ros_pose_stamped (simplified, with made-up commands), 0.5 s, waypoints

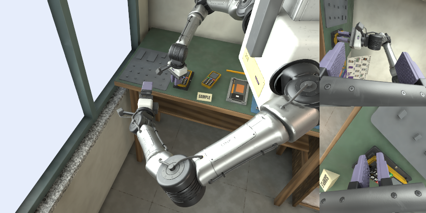R 302 -314 905, 0 0 -100, 56 -83 0, 17. L 445 -81 1045, -12 -99 0, 0 0 100, 94. Base. Camera 433 661 1787, -3 -67 -74, -100 4 1
right_pose: {position: {x: 0.3019, y: -0.3139, z: 0.9049}, orientation: {x: -0.957, y: -0.290, z: 0.000, w: 0.001}}
right_gripper: {position: 0.0168}
left_pose: {position: {x: 0.4450, y: -0.0812, z: 1.0449}, orientation: {x: 0.706, y: -0.045, z: -0.043, w: 0.705}}
left_gripper: {position: 0.0940}
base: {forward: 0.0000, left: 0.0000, turn_left: 0.000}

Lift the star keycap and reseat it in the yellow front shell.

right_pose: {position: {x: 0.3019, y: -0.3139, z: 0.8969}, orientation: {x: -0.956, y: -0.292, z: 0.000, w: 0.001}}
right_gripper: {position: 0.0137}
left_pose: {position: {x: 0.4450, y: -0.0811, z: 1.0447}, orientation: {x: 0.706, y: -0.041, z: -0.041, w: 0.706}}
base: {forward: -0.0003, left: -0.0005, turn_left: 0.000}
